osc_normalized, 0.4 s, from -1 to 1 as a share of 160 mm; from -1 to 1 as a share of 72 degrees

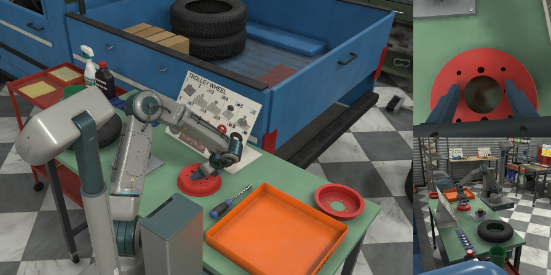R 136 -453 927, 64 -1 -76, -1 -100 0, 62. Base. Camera -630 501 1939, 50 -65 -57, -79 -62 1

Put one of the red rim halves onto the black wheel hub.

[0.000, 0.000, -0.003, -0.005, -0.002, 0.001, -0.04, 0.000, 0.000, 0.000]
